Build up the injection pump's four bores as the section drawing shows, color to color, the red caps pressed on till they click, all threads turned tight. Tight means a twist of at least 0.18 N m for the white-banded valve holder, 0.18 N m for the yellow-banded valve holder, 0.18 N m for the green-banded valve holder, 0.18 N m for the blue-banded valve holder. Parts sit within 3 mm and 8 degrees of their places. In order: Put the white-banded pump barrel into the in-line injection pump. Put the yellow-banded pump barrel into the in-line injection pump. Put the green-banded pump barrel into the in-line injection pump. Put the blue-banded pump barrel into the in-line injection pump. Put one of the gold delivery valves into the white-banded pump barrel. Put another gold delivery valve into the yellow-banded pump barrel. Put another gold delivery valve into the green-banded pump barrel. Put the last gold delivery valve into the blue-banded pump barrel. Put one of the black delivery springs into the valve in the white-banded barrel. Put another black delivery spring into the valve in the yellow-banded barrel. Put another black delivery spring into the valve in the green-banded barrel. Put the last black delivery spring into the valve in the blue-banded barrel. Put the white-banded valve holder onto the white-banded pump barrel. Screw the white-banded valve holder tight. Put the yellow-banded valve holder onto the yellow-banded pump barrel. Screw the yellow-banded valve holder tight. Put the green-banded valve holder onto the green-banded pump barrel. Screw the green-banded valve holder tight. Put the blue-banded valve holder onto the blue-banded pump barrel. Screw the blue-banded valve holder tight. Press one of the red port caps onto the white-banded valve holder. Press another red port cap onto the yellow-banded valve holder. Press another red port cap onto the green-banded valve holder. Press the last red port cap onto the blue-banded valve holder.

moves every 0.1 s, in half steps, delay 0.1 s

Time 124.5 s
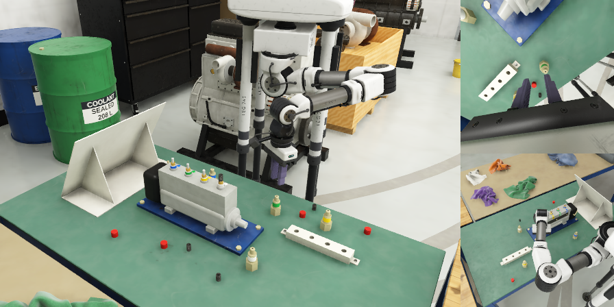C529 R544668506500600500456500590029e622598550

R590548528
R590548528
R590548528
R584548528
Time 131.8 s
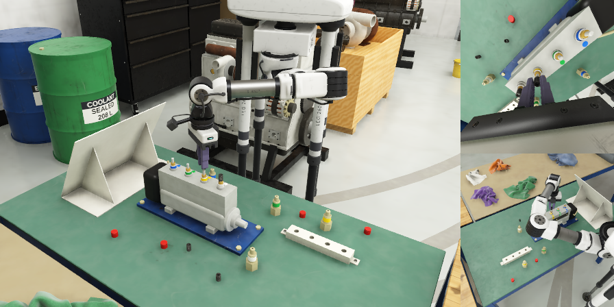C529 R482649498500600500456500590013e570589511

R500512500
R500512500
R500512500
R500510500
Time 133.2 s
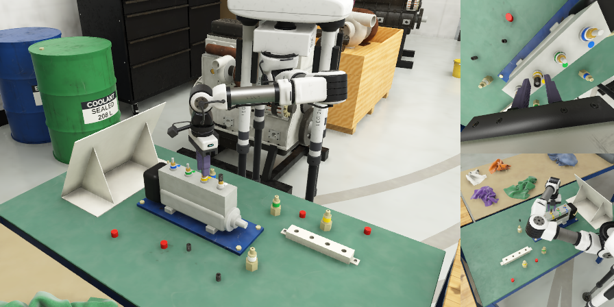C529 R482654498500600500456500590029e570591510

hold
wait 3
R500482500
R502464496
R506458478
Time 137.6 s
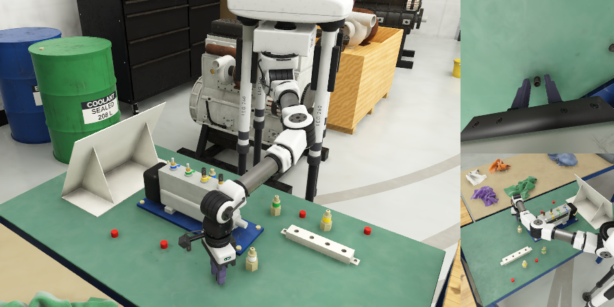C529 R495699436500600500456500590029e551623504

hold
hold
hold
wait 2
R500480500
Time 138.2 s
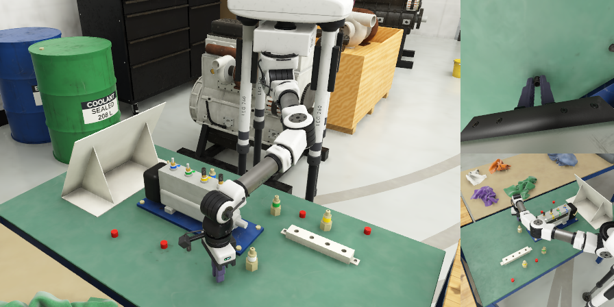C529 R495698436500600500456500590013e551623504

R497458505
R491440529
R482430553
R475430572
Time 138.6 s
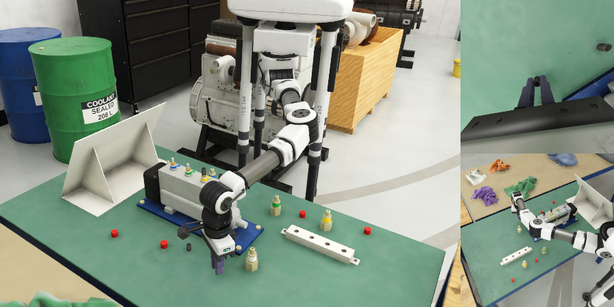C529 R493689440500600500456500590013e556615504

R472436584
R472440589e532464508
R471440588e525470507
R471438588e519468507
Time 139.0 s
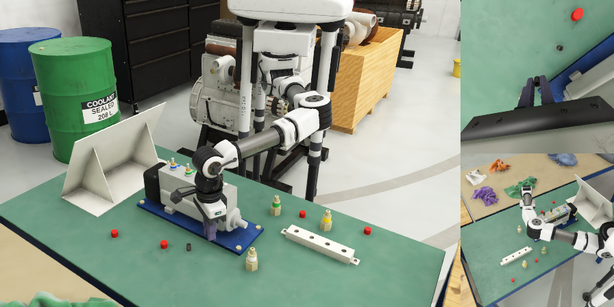C529 R487675458500600499456501590013e563607506

R470438590e510460507
R472440590
R470440590502500501500
R470440590
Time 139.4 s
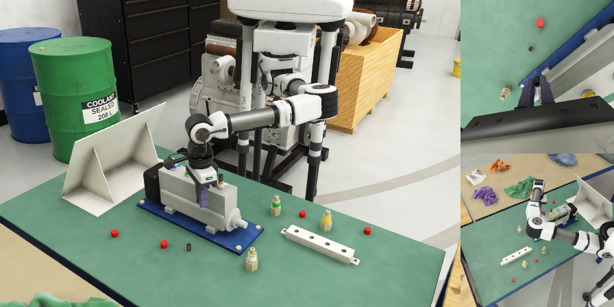C529 R481662477500600499456501590013e565598507

R470440590
R469438587
R470442585
R475458574
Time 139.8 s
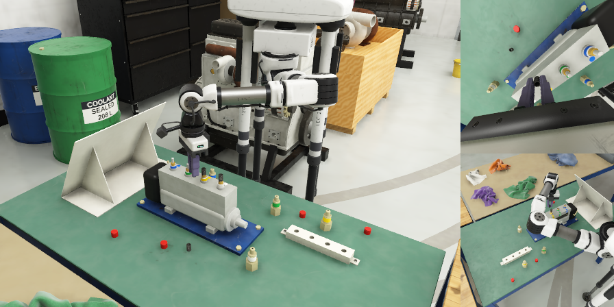C529 R474649497500600499456500590013e562590509

R481478560
R489502534
R494518513
R499518502
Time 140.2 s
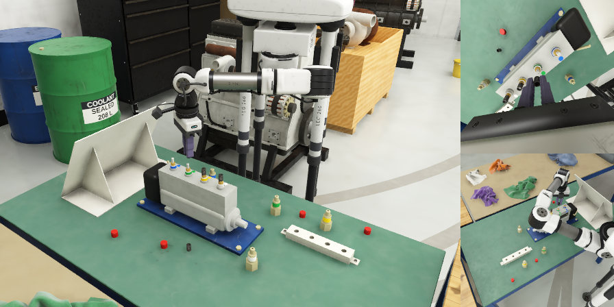C529 R470646507500600500456500590013e559588509

R500508500
R500502500
hold
hold
hold
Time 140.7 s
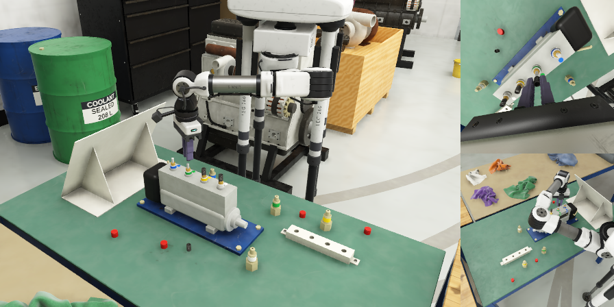C529 R470648507500600500456500590013e559589509

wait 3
R498502499
R497504497
R495508496
R496510498
R499512502
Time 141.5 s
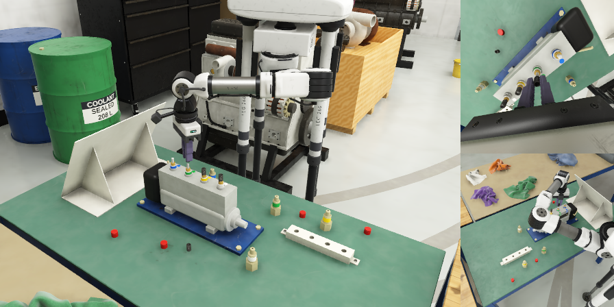C529 R469649507500600500456500590013e559589508

R500512500
R500512500
R500512500
R500510500
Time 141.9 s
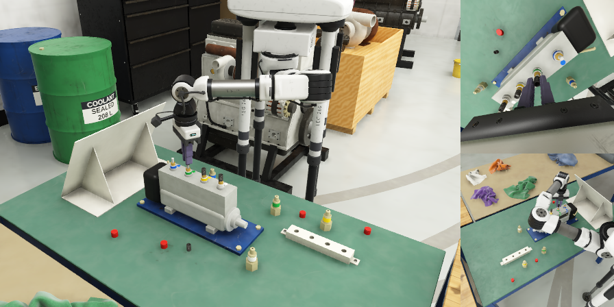C529 R469651507500600500456500590013e559591508

R500510500
R500512500
R500512500
hold
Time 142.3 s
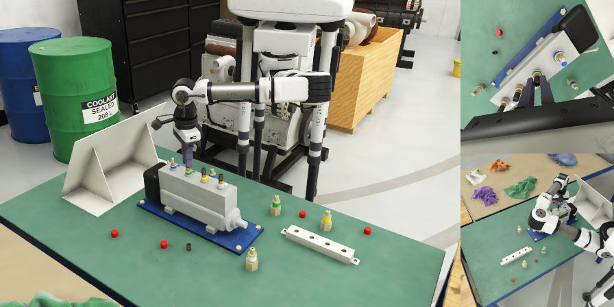C529 R469654507500600500456500590013e559592508

hold
hold
hold
R500502500500500500516
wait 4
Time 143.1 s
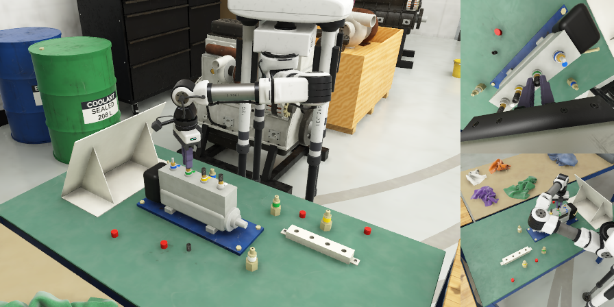C529 R469654507500600500456500590019e559592508

hold
hold
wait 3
R500484500
R502466496
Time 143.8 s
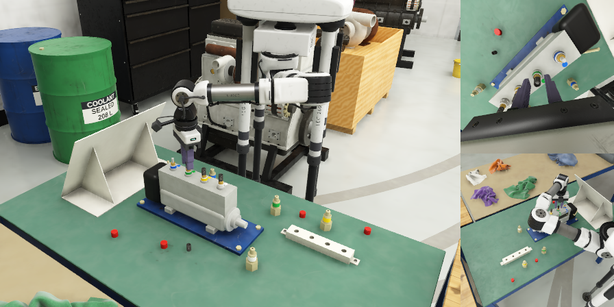C529 R469654507500600500456500590029e559591508

R503458479
R501464459
R503498435
R505532418
